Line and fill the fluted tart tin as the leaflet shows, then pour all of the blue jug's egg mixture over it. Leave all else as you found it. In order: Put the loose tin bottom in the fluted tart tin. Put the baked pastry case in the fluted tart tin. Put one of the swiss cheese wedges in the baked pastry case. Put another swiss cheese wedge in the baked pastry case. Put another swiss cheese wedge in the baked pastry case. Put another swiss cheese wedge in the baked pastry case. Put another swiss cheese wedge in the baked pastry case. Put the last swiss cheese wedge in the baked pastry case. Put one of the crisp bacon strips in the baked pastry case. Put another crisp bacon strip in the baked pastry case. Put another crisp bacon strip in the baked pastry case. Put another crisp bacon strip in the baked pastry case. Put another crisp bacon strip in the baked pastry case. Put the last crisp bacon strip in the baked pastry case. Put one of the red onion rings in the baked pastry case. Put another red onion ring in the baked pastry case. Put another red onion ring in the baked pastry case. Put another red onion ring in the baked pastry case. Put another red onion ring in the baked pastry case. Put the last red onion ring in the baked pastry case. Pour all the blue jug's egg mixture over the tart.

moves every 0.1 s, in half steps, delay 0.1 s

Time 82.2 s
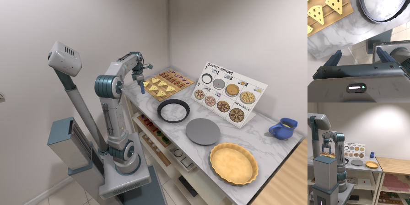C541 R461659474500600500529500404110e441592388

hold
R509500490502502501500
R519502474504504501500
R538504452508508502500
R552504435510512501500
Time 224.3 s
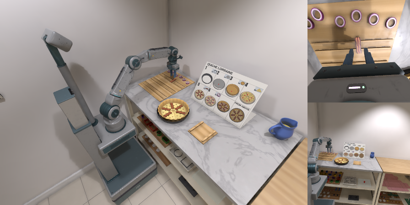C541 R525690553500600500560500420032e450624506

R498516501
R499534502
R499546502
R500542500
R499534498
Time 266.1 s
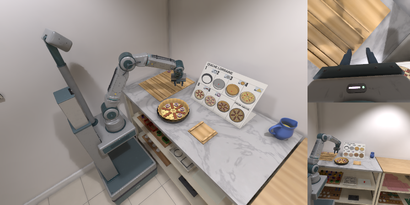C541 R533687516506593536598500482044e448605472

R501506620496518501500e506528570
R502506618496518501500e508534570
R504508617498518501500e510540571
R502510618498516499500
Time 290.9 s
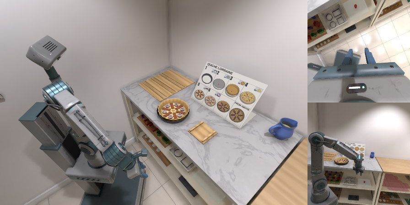C541 R473684331537593508522500402037e388590380

B579493416
B578494417
B577494419
B574494420
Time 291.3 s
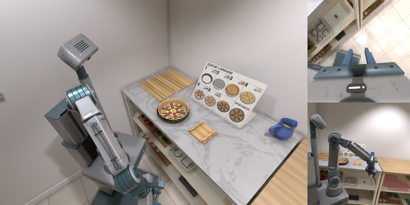C541 R488684301538593499498500400037e417590369

B572494421
B568494426
B565495432
B561495436
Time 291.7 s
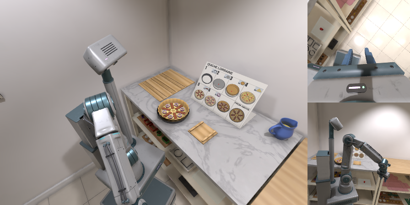C541 R494684272537593491476500403037e441590353

B557496441
B552496445
B548497452
B542498458
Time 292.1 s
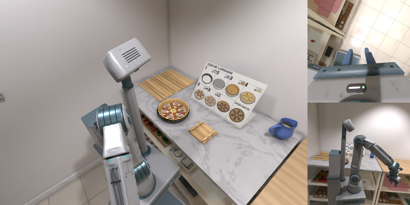C541 R495684247535593485459500409037e457590336

B537498465
R499500502 B531498471
B525499477
R502500501 B519499486
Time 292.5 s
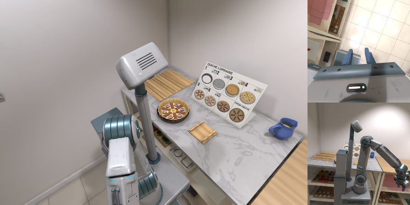C541 R493684232533593481449500414037e465590323

B513499491
B507499495
hold
hold
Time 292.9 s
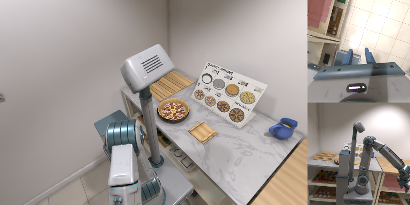C541 R494684227532593480447500415037e469590318

hold
hold
B500500500
hold
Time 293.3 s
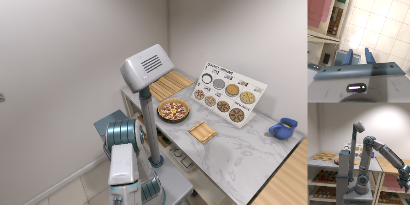C541 R493684228532593480447500415037e469590319

hold
Re490500499
hold
hold
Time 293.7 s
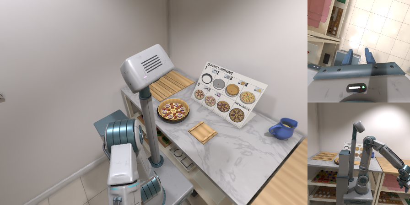C541 R494684228532593480448500415037e468590319

Re488500497
hold
Re484502498
R498502499
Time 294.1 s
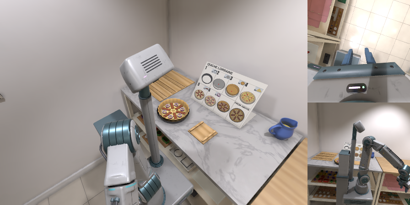C541 R494684228532593480448500415037e466590318

Re482502497
R499500502500500500508e480502499
R514496518e462504511
R525494540500498500500
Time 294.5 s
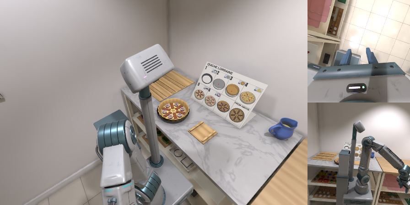C541 R494684228532593480448500415045e463591318

R543486565501496498500
R555482583501494498500
R564480596500494500500
R565482600500494500500
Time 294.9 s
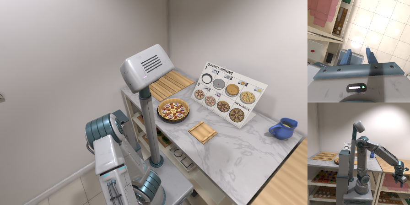C541 R503681242534592481450500413045e451592326

R565482600501494498500
R565480598501492498500
R565480598501492498500
R565480598501492498500
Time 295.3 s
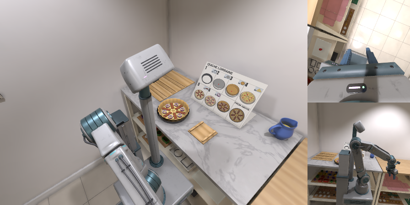C541 R516677261535592481454499411045e442596336

R565480598501494498500e472512511
R567480598501494498500e468510489
R567480598501492498500e478506482
R567480598501492498500
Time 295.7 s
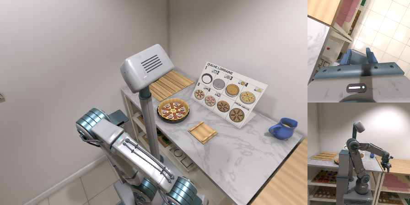C541 R530674281537591482457499410045e437598339

R567480598501494498500
R567480598502494499500
R567480598502492499500
R569480599501492498500
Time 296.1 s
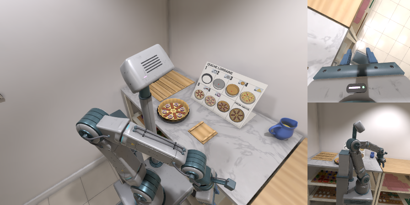C541 R543669301538591483461499408045e437598339

R569480599501492498500
R569478599501494496500
R569478599501494496500
R569480599501492498500
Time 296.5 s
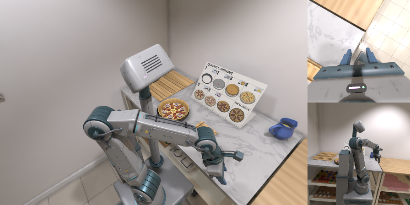C541 R556665321540590485465500406045e445595338

R567480598501492498500
R568480597501492498500
R567480598501494498500
R569482597501492498500
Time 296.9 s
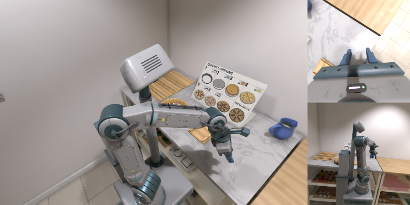C541 R570661341542590486470500405045e457592335

R572486594501492498500
R577488593501490498500
R584494589501490498500
R588500583501488496500e640524465
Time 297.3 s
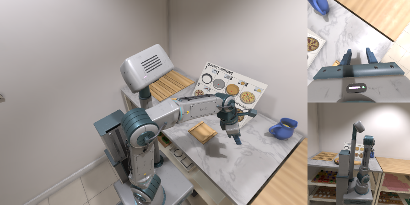C541 R585658360543589489475500403045e479591327

R594506577499488496500
R596512573499486496500
R601518562500484494500
R604524552500484494500
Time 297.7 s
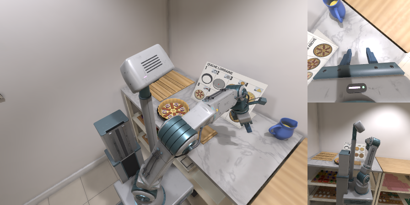C541 R604660375546589492483500401045e507597322

R606530545500482494500
R611538536502482494500
R611540527502480494500
R608540522500480494500
